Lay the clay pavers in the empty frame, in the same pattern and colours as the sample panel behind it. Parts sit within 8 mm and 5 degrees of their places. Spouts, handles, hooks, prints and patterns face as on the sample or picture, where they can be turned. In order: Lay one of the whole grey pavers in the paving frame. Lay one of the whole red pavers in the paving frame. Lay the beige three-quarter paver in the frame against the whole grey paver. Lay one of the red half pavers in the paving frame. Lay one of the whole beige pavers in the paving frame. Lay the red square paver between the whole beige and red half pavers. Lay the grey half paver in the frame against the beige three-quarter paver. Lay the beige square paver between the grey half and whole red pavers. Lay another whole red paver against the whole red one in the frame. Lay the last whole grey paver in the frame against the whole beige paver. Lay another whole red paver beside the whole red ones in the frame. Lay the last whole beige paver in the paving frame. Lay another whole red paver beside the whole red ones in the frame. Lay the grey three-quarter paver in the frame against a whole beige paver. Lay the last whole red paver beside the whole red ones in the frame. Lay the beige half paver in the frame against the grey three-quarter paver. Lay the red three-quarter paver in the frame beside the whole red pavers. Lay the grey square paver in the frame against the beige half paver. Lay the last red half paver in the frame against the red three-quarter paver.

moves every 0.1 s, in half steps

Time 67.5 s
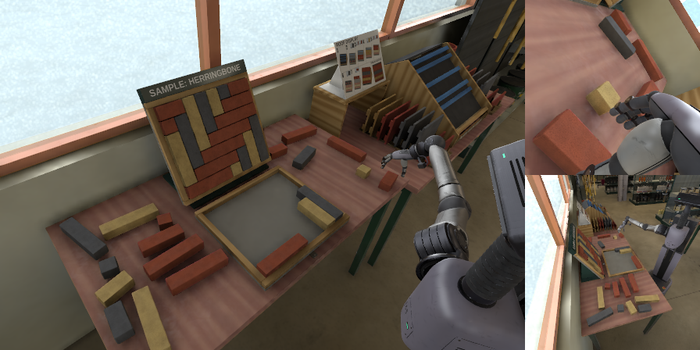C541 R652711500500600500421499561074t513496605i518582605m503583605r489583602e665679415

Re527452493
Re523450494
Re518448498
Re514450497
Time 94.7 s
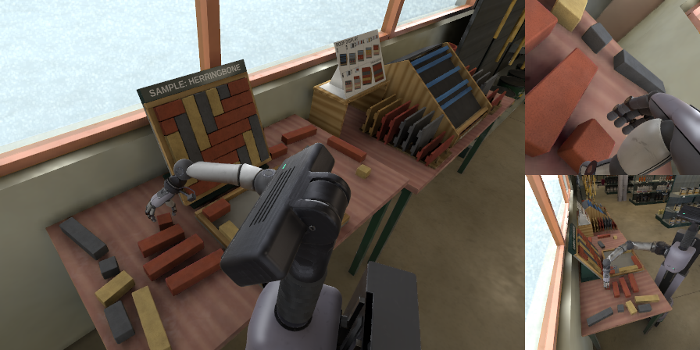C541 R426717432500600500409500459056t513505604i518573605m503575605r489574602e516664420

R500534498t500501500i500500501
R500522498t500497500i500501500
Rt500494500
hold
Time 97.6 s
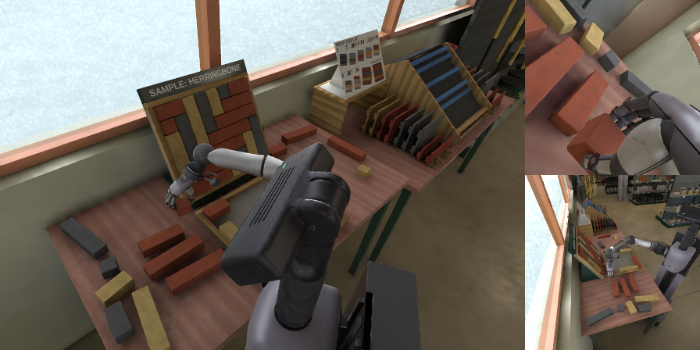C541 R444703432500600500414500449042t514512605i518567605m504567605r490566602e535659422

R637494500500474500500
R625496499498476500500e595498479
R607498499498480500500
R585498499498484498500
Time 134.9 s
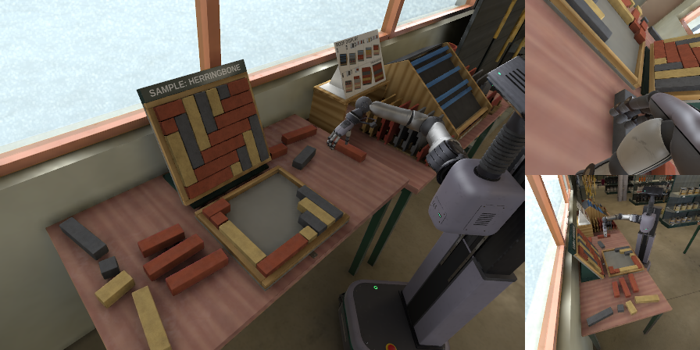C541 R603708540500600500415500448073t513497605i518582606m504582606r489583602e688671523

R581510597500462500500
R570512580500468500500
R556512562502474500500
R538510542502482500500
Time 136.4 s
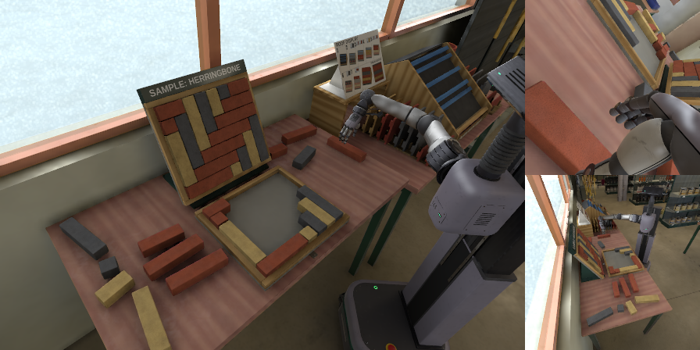C541 R618711557500600500429500429073t513497605i518582606m504582606r489583602e685669524

hold
hold
hold
R500512498t500503500i500497500m500496500r500495500
R500526498t500508500i500492500m500494500r500494500
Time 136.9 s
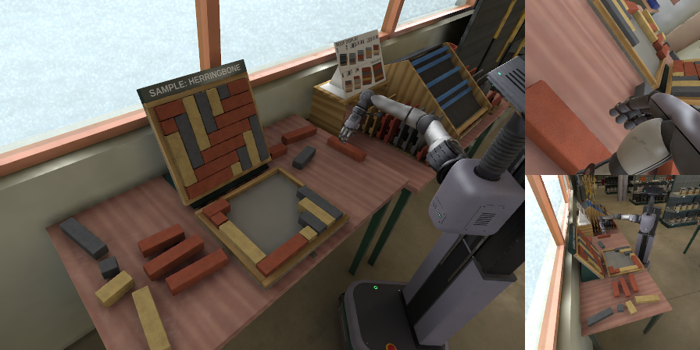C541 R617712557500600500429500429070t513498605i518581606m504580606r490581602e684669524

R500542498t500510501i500495501m500498500
R500550498t500501500i500499500m500498500r500496500
R500550498t500502500i500498500m500495500r500495500
R500544498i500499499m500495500
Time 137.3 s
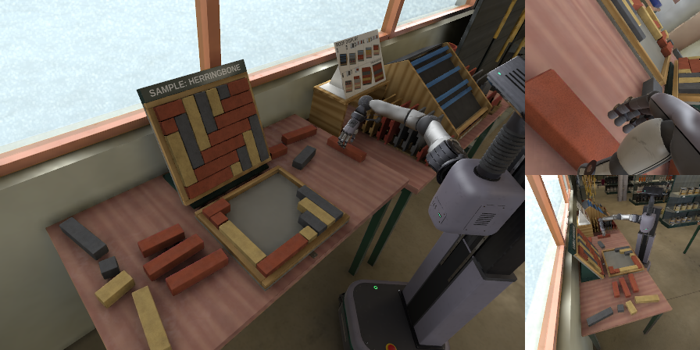C541 R617718557500600500429500429061t513503605i517577606m504577606r490576602e684670524

R500532498i500498499m500496499
R500522498t500502500i500497500m500498500
Rt500508499i500495500m500497499
Rt501524497i500487500m500492499
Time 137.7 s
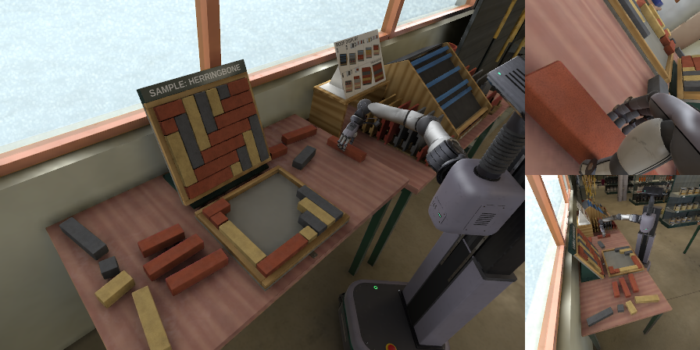C541 R618723557500600500429500429050t513509605i517572605m504572605r490573602e684670524

Rt500502500i500498500m500499500
R498500498t499495500i500503500m500502501
Rt499492500m500503501
hold
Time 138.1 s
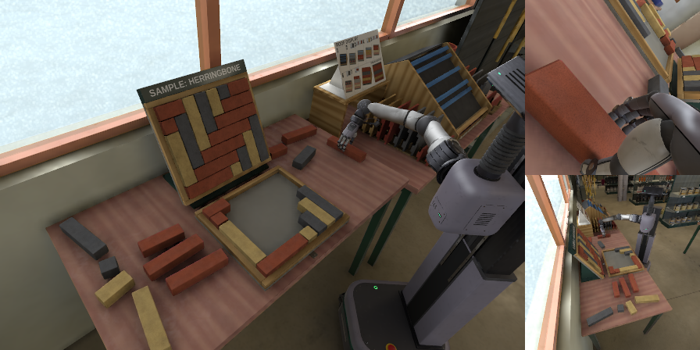C541 R617723557500600500429500429053t512506605i517572606m504572606r490573602e684670524

Rt500503500i500496500m500495500r500495500
R500498498t500504500
Rr500495500
Rt500504500i500501500m500500499r500495500
Rt500504500i500501500r500495500
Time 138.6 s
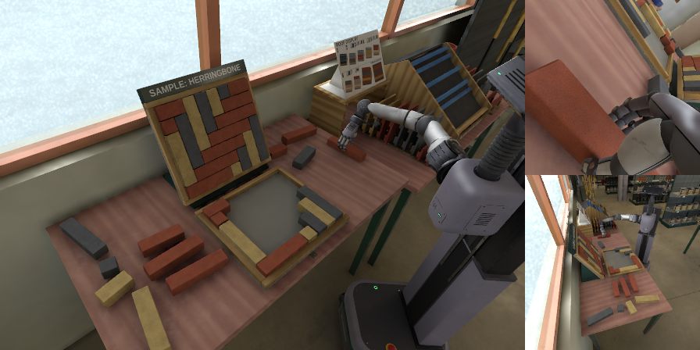C541 R617723557500600500429500429047t512509605i517569606m504569605r490568602e684670524

Rt500499500i500500499m500499500r500500501
Rt501513498i500491499m500495499r500498500
Rt502528493i500483497m500490498r500496499
Rt504539487i500477495m500487497r500494499
R500494498r500493499
R500488498t504538487i499476495m500485497
R500480498
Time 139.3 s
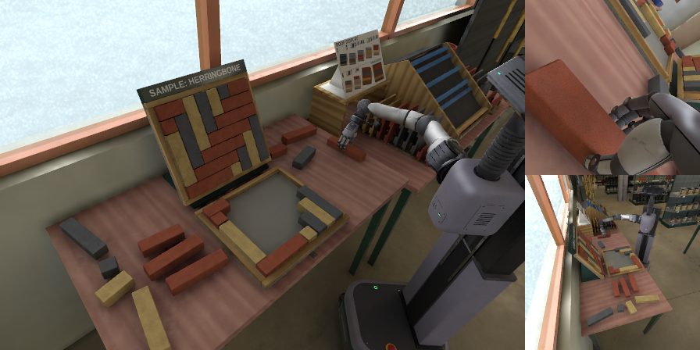C541 R617723557500600500430500429042t513513605i518567605m504568605r489568602e684670524

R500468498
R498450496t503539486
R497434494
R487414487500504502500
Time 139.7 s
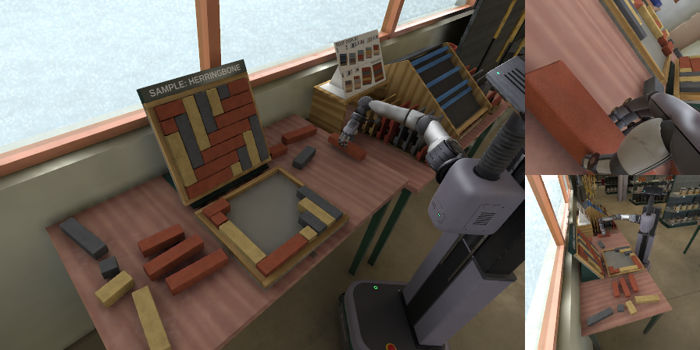C541 R617718557500600500429500429042t514512605i517567605m503566605r489566602e685670524

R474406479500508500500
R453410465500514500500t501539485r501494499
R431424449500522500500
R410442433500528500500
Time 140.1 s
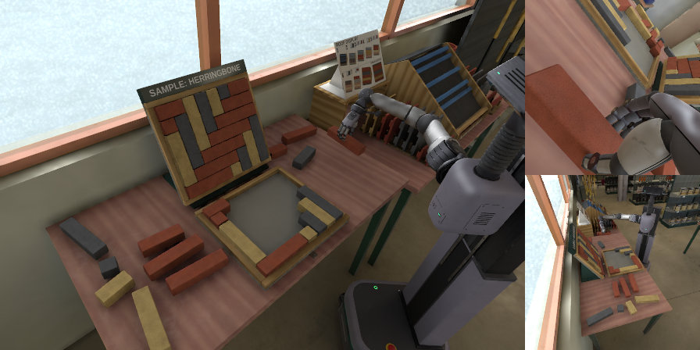C541 R612706554500600500425500434026t514522603i517559604m503563605r490563601e684668525

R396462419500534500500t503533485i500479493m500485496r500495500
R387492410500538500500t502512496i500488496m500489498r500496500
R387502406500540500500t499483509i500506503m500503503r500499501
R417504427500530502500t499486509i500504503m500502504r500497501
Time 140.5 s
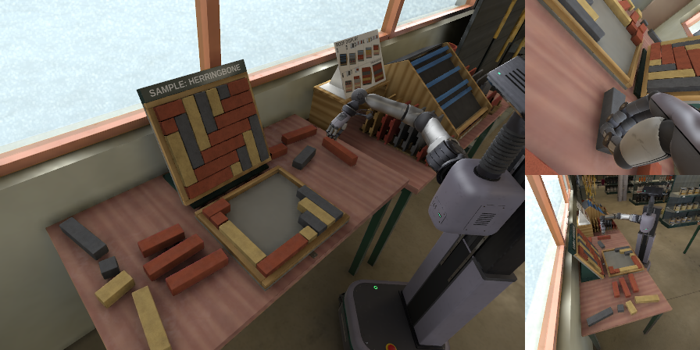C541 R595702541501600501414501449000t514543597i518549603m503548602r490558601e680666526

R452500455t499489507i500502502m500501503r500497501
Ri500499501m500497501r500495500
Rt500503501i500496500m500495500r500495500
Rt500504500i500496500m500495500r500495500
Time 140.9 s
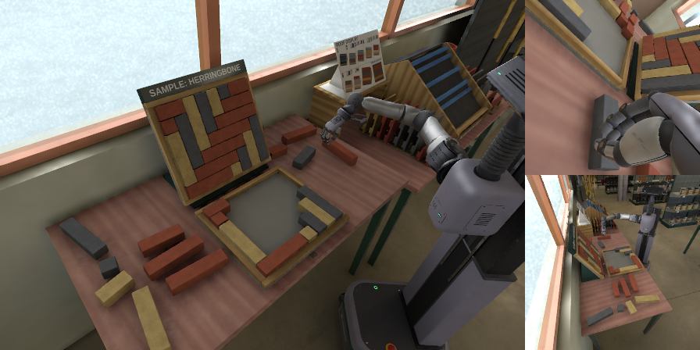C541 R589702536500600500410500456005t513532604i517551605m503549605r490554602e679665526

Rt500504500i500495500m500495500r500495500
Rt500492500i500505500m500507500r500502500
R504500502t500482500i500514500m500513500r500512500
R509502507500498500500t500474500i500523500m500523500r500517500
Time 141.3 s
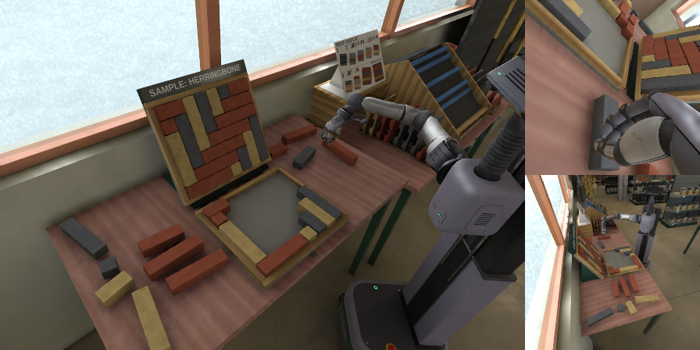C541 R589702536500600500410500456005t513531605i518550605m503549605r490552602e679665526

R519506514500496500500t500473500i500525500m500523501r500521500
R526508519500494500500m500517500
R534512526500492500500m500512500r500512500
R539512530500490500500
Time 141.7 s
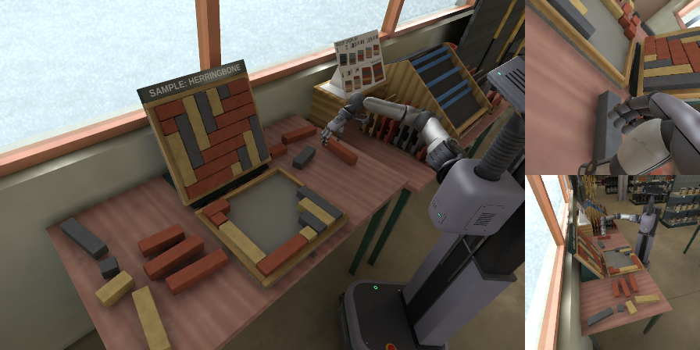C541 R592703538499600500411500454061t513503605i518577605m503575606r490575602e681666526

R543514533500490500500
R545514535500488498500
R545516535500490498500
R545516535500490498500
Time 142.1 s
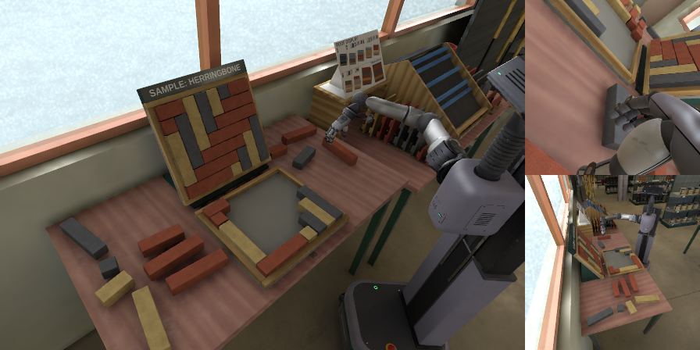C541 R599706544500600500414500449064t513501605i518577605m503578606r490578603e683668525

R541514532500490500500
R537512528500490500500
R532510523500492500500
R524508519
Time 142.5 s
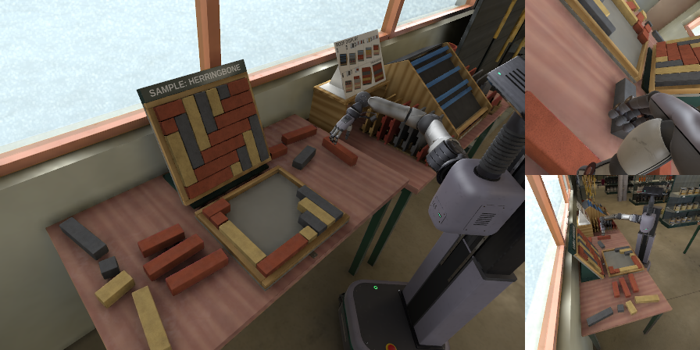C541 R605708548500600500417500445064t513501605i518577605m503578606r490578603e685668524

R515504512500496500500
R508502505
hold
hold
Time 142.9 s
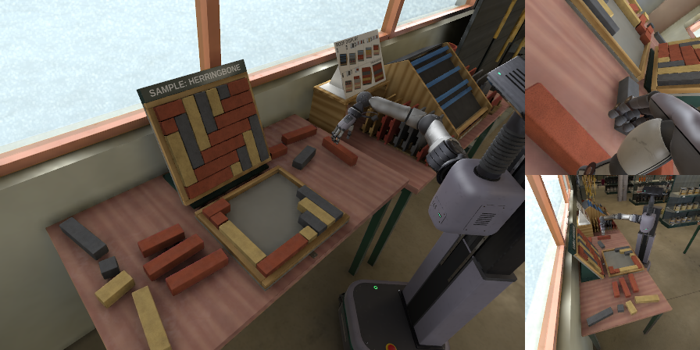C541 R607709551500600500418500443064t513501605i518577605m503578606r490578603e685669524

R500498498
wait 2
R500514498t500505500i500495500m500495500r500495500
R500530500t500510500m500490500r500490500
R500548500i500495500
R500558500t500504500i500495500m500495500r500496500
